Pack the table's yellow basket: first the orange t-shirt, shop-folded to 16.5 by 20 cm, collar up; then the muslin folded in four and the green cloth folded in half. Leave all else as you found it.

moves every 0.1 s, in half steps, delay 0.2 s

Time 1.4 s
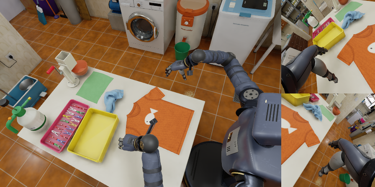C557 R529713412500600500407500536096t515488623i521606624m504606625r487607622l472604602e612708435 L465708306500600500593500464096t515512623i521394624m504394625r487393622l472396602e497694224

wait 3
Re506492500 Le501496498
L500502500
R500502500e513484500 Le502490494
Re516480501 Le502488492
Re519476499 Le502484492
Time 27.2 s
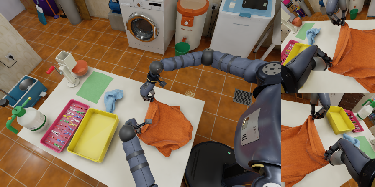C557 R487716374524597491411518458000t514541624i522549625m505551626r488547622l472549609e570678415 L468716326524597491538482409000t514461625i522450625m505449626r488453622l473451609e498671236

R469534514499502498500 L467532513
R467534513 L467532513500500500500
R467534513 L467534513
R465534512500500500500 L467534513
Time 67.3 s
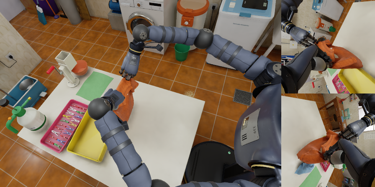C557 R465663378458589516488512401000t514541625i523549625m506552626r487547622l472549610e558641411 L449663336458589517443488419000t515460625i521446626m503451625r488453621l472451609e494637247

R535532488499494496500e519512520 L533532487497506497500
R535528488501496496500 L536530486497504497500
R536528486501496496500 L536530486497504497500
R538530486501496496500 L538530486497504497500
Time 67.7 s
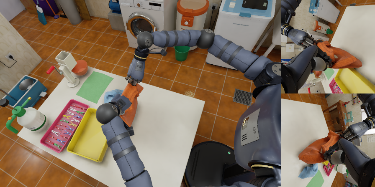C557 R472670375460590515492513401000t514541625i523549625m506552626r487547622l472549610e562644415 L456670333460590516440487421000t515460625i521446627m503451625r488453621l472451609e494641241

R538530486499496496500 L538528486497504497500
R538528486499496496500 L538528486497504497500
R538528486499496496500 L536528486e503508476
R536528486499498496500 L536528486499502498500e503508476
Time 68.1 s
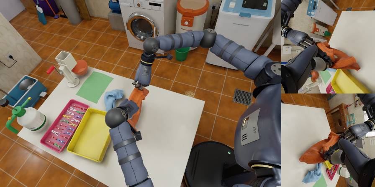C557 R480677372462591515495514401000t514541625i523549625m506552626r487547622l472549610e567648419 L464677330462591515437486423000t515460625i521446627m503451625r488453621l472451609e495644235

R536530486499498496500 L536530486497504497500e505506476
R538530486499496496500 L536530486497504495500
R538530486499496496500 L538528486497502495500
R536524486499498496500e519504512 L538526486497502497500
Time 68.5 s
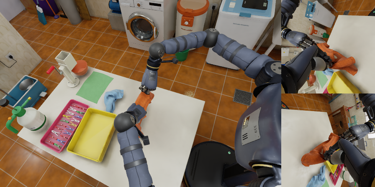C557 R488683369465593514498514401000t514541625i523549625m506552626r487547622l472549610e571651422 L472684327464592514435486425000t515460625i521446627m503451625r488453621l472451609e496646230

R536528486499498496500 L538530486497504497500
R538528486499496496500 L536530486497504495500
R538530486499496496500 L536530486
R536530486499498496500 L536528486497502495500
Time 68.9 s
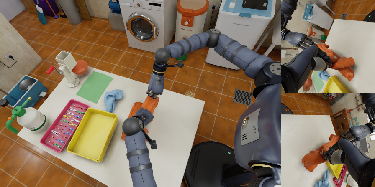C557 R496689366467594512500513401000t514541625i523549625m506552626r487547622l472549610e575653424 L480689324467594513433486427000t515460625i521446627m503451625r488453621l472451609e496648226

R535530488500498494500 L536530486497504495500
R536530486500496494500 L536530486497504495500
R536530486499496496500 L536530486
R535530488499496496500 L536530486497502495500
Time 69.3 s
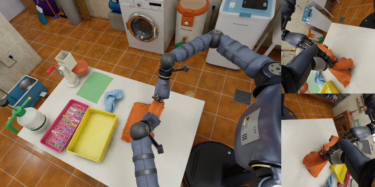C557 R504696363471595512503513401000t514541625i523549625m506552626r487547622l472549610e578656426 L488696321470595512431487429000t515460625i521446627m503451625r488453621l472451609e498651223

R535530488500496494500 L535530488497504495500
R533526487500498494500e511504505 L533526489497504495500
R528524490499498496500e511502505 L528522490497502497500
R519516493499498498500 L521516492497502497500
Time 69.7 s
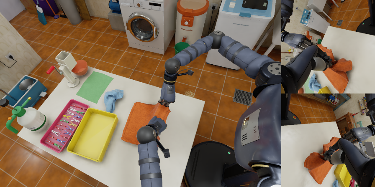C557 R512702360474596510506512401000t514541625i523549625m506552626r487547622l472549610e581658427 L495703318474596511429488430000t515460625i521446627m503451625r488453621l472451609e499654220

R514512494499498498500 L514512494499502498500
hold
hold
L500500500
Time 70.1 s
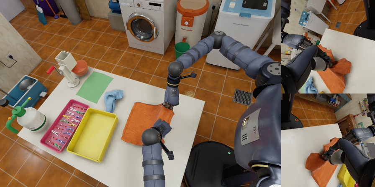C557 R516706359476597509507511401000t514541625i523549625m506552626r487547622l472549610e583659428 L500706316476597510428489431000t515460625i521446627m503451625r488453621l472451609e499655219

hold
hold
hold
hold
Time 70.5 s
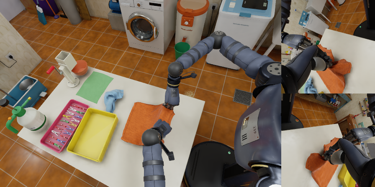C557 R516706359476597509507511401000t514541625i523549625m506552626r487547622l472549610e583659428 L499706316476597510428489431000t515460625i521446627m503451625r488453621l472451609e499656219

hold
hold
hold
hold
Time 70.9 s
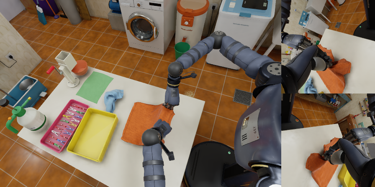C557 R516706359476597509507511401000t514541625i523549625m506552626r487547622l472549610e583659428 L499706316476597510428489431000t515460625i521446627m503451625r488453621l472451609e499656219

hold
R500500494 L497504495
R498498487 L497508489e503494489
R498496480 L495514482
R497494476 L496518480499500498500
R502496480 L501526484497500495500
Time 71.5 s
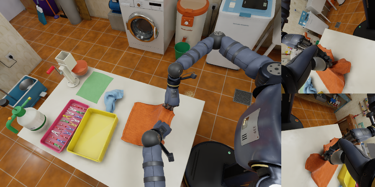C557 R515706356476597509507512401000t514541625i523549625m506552626r487547622l472549610e581659427 L499708314476597509428489431000t515460625i521446627m503451625r488453621l472451609e500655217

R508498488 L509534492497500495500
R515500498 L515536505499500496500
R517500505 L523532513499500496500
R519500508 L526530518497500495500
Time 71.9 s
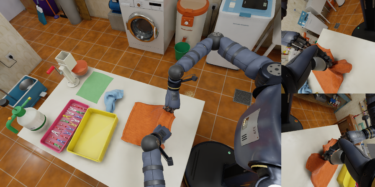C557 R517705353476597510508512401000t514541625i523549625m506552626r487547622l472549610e580659426 L500715312479597508428490432000t515460625i521446627m503451625r488453621l472451609e500658217

R518500510 L525530520497500495500
R515500513 L523530520498500493500
R516500515 L523528522498498493500
R516502515499500498500 L525526522498498493500
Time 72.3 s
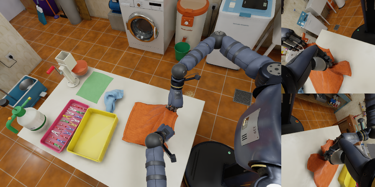C557 R520705355476597509507511401000t514541625i523549625m506552626r487547622l472549610e584659428 L506721316483598506427492432000t515460625i521446627m503451625r488453621l472451609e499662221

R516502515 L526524525498496493500
R516502515 L526524525498496493500
R517504513 L527526523498498493500
R515504513501500498500 L527526521499498496500e497510524
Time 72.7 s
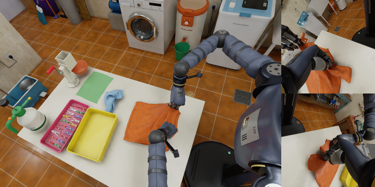C557 R524706359477597509507511401000t514541625i523549625m506552626r487547622l472549610e589660430 L511727321489599504429495430000t515460625i521446627m503451625r488453621l472451609e498666227

R515504511 L527526521499496496500
R514504508499500498500 L527524521499496496500
R514504508 L528524519499496496500
R512504508499500498500 L527524521499494496500
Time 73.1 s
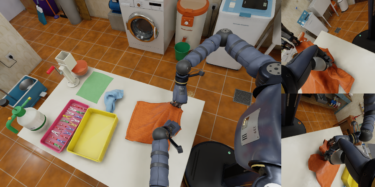C557 R527707361478597508508510401000t514541625i523549625m506552626r487547622l472549610e592659431 L517733326492600503430497429000t515460625i521446627m503451625r488453621l472451609e498669232

R514506508 L529524521499494496500
R515508511499500496500 L529522521499494496500
R519508514 L528520523499494496500
R521512521499500496500 L526518525499496496500
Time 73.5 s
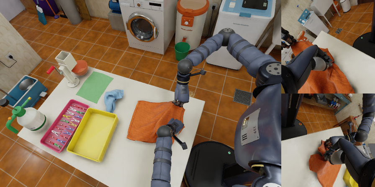C557 R530708363480598508508509401000t514541625i523548625m506552626r487547622l472549610e596660432 L524738330495600502433498426000t515460625i521446627m503451625r488453621l472451609e498673237

R521516527499500496500 L523516526499496496500
R521518527 L516512522499496496500
R518516524499500498500 L512508516499496498500
R513510519499500498500 L507504511
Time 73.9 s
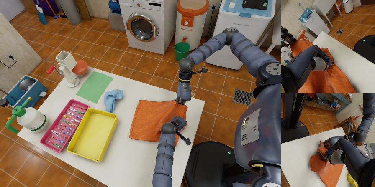C557 R535711368482598507508509401000t514541625i522548625m506552626r487547622l472549610e602660434 L529741336499600501436500423000t515459625i521446627m503451625r488453621l472451609e499676242

R507506512499500498500 L506502508
R505504506 L503502503501500498500
hold
L498500499
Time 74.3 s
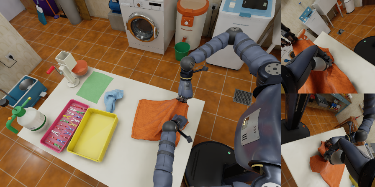C557 R537713371484598506508507401000t514541625i522548625m506552626r487547622l472549610e605660434 L530742337500600500436500423000t515459625i521446627m503451625r488453621l472451609e499677244

hold
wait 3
R501504498 L501500496500498500500
R501512496e496498499 L502500492
R505520491501500498500 L502502488498498499500
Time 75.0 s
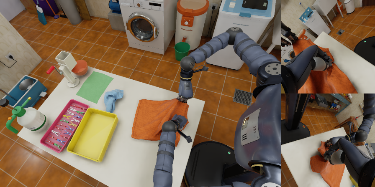C557 R537713371484598506508508401000t514541625i522548625m506552626r487547622l472549610e605660434 L530742337500600500437500423000t515459625i521446627m503451625r488453621l472451609e499677244

R507524490 L503502484498498499500
R508528486499502498500 L504502480500496500500e499492483
R508530481497502497500 L505502476
R507530477497502495500 L501502475
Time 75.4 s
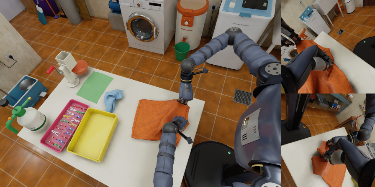C557 R538718369485599506508508401000t514541625i522548625m506552626r487547622l472549610e604662434 L530742335500600500438500422000t515459625i521446627m503451625r488453621l472451609e499676241

R506530475499502496500 L501502475
R506528475499504496500 L501500475
R506528473497504495500 L503500476500498500500
R506526473497504497500 L501500475
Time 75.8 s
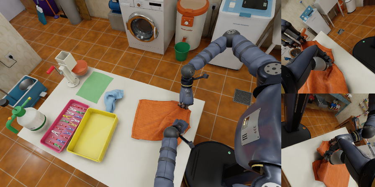C557 R539724364488599505506506400000t514541625i522548625m506552626r487547622l472549610e602665433 L531743329500600500439500421000t515459625i521446627m503451625r488453621l472451609e499676236

R504526472497504497500 L502500473
R504526472497504495500 L499500475498498499500
R503526470497504495500 L501500477
R503526470497504495500 L499502477500498500500
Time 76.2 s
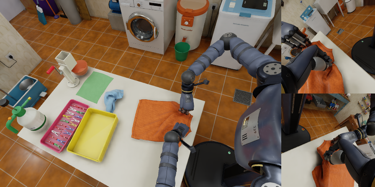C557 R541730358492600503503504400000t514541625i522548625m506552626r487547622l472549610e599669431 L531743324500600500440500420000t515459625i521446627m503451625r488453621l472451609e500675230

R502524471497504495500 L499502477500498500500
R502524471497504495500e480510492 L499500475500498500500
R506526473497504495500 L500500471500496500500
R510526480497506495500 L500502466500496500500
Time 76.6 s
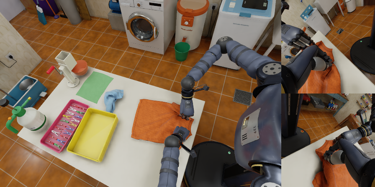C557 R541736352496600502500502400000t514541625i522548625m506552626r487547622l472549610e595672429 L531743319500600500441500419000t515459625i521446627m503451625r488453621l472451609e501674225

R515524486499508496500 L499502462500496500500
R517520493499510498500 L500500465500496500500
R518514497498510499500 L501500469500496500500
R512510502498510499500 L501500477500496500500
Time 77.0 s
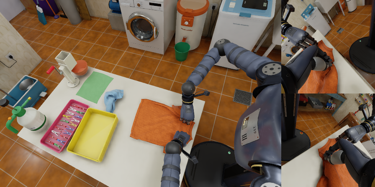C557 R544741348499600501495501400000t514541625i522548625m506552627r487547622l472549610e595675428 L530743312500600500444500417000t515459625i521446627m503451625r488453621l472451609e504673217

R508508502501508498500 L498502485
hold
L501500498
hold
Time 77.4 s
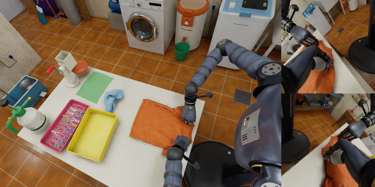C557 R546743348500600500489500401000t514541625i522548625m506552626r487547622l472549610e597675429 L530743307500600500445500416000t515459625i521445627m503451625r488453621l472451609e505673213

hold
R503502505t506536481 L499500498m502509495
R504500507t504524488i497490495m499495496r499506501l499505501 L497498495t503474487i499516493m501503497r499496501l499495500
R504500507t502501497i499507500m498509499r500513501l498513501 L496498493t501495496i500501498m501492500r500489501l499490501
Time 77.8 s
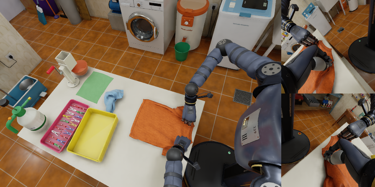C557 R546743348500600500489500401000t514541625i522548625m506552627r487547622l472549610e597675429 L530743307500600500445500416000t515459625i521445627m503451625r488453621l472451609e506673213

R503498505t502484500i500519500m499513499r500524502l499521501 L498496493t500510499i501489500m500489500r500485500l500484500
R504496507t503481500i500519500m499516499r500516499l500515500 L497494491t499513500i501487500m500487501r501489500e500488494
R503490511t502481501i499517499m500513499r501510499l501507499 L495490488t499515501i500491499m500487501r500491500
R502482513t500493500i499507500m500506500r500503498l502505498 L493482488500496500500t499507501i500498499m500494500l501496500
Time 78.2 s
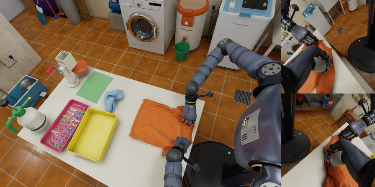C557 R547743350500600500489500401019t515530624i522564625m504564625r487567623l471568611e599674429 L530742305500600500445500416012t515465624i521437626m504440625r488439622l472437609e506671211

R502472513500504500500i500502500 L495474488500492500500t500501500
R500464513500514500500 L492466491500482500500m500501500l500498500
R497462511500522500500t500501500i500499500l500501500 L489462495500474500500i500501500m500501500
R494476513500526500500 L489474497500470500500
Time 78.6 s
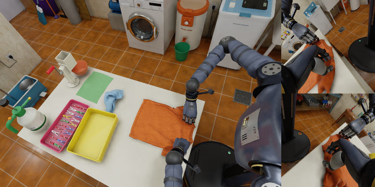C557 R547737352500600500484500401033t515523624i521571625m504570625r487570621l473572609e602671431 L528737303500600500451500413022t515472624i521435625m504434625r487434622l473433609e507668207

R492490514500526500500 L487490496500468500500
R492498514500528500500 L483498495500466500500
R491500516500530500500 L483500495500466500500
R490500518500530500500 L483500495500466500500
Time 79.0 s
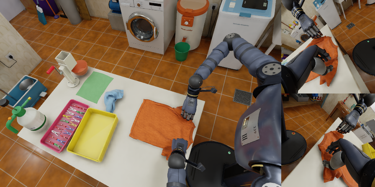C557 R546734355500600500465500406032t515523624i521570625m504570625r487570621l472573609e607669433 L525733302500600500473500404021t515471624i521435625m504435625r487434622l472433609e510667202

R490500518500530500500 L483500495500466500500
R488500517500530500500 L480500496500466500500
R487500517500530500500 L480500496500466500500
R487500517499530502500 L480500496500466500500
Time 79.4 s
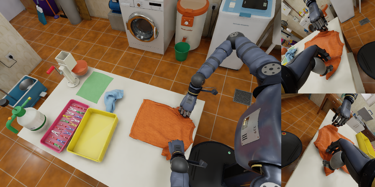C557 R543734359500600500445500417032t515523624i521570625m504570625r487570621l472572609e611668433 L521734301500600500499500400021t515471624i521435625m504435625r487434622l472433609e513669199

R487500517500532500500 L480500496500466500500
R487500517500532500500 L478500497500466500500e502504499
R487500517500530500500 L478500497500466500500e501506502
R487500517500530500500 L480500498500468500500
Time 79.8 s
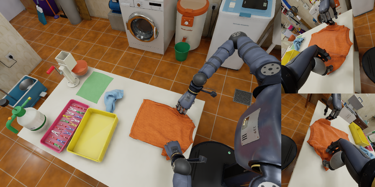C557 R540734363500600500427500432032t515523624i521570625m504570625r487570621l472572609e614669433 L517734300500600500524500403021t515471624i521435625m504435625r487434622l472433609e515670198

R485500516502530501500 L480500498500468500500
R485500516502530501500 L480500498500466500500
R487500515500530500500e500502500 L480500496499466502500
R487502515500528500500 L480500496498466501500
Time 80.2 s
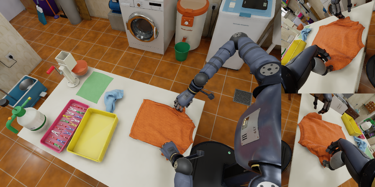C557 R537734367500600500413500450032t515523624i521570625m504570625r487570621l472572609e615670433 L512734300501600500547500412021t515471624i521435625m504435625r487434622l472433609e515673198

R487504517500526500500 L480504496498466499500
R487520515500526500500 L480520496500468500500
R490534514500524500500 L480534496500472500500
R493538510500518500500 L485538495500478500500
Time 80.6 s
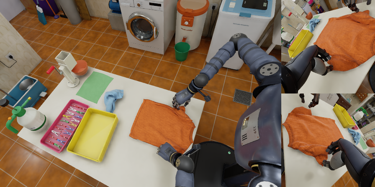C557 R534736370500600500405500469032t515523624i521570625m504570625r487570621l472572609e615672432 L508735299500600500568500426021t515471624i521435625m504435625r487434622l472433609e515677201

R493534508500514500500 L489536497500482500500
R494528506500510500500 L492528498500486500500
R496520505502506501500r500498500l500497500 L494520498499492502500
Rt500505500i500498500m500499500r500495500l500495500 L498510499499496502500
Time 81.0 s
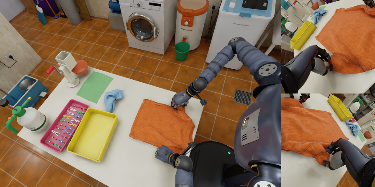C557 R533743372500600500402500480032t515523624i521570625m504570625r487570621l472572609e614676431 L505743298501600500578499437021t515471624i521435625m504435625r487434622l472433609e516682202

Rt501509498i500496499m500498499
R500504500500500500500t501509498
Rt500505499i500497500m500498500r500498500l500498500
Rt500499501i500500501
